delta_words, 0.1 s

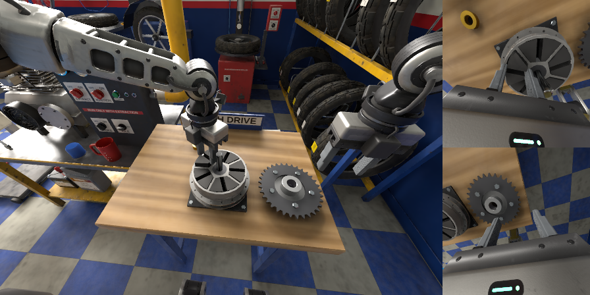R 262 277 216, 0 100 0, 99 0 -17, 66. L -40 331 298, 0 100 0, 75 0 -66, 38. Base. Head 6 45. Camera 428, 0 71 70, 100 0 0

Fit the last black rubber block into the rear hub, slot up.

R right 0 L down 5 close 10 E499500
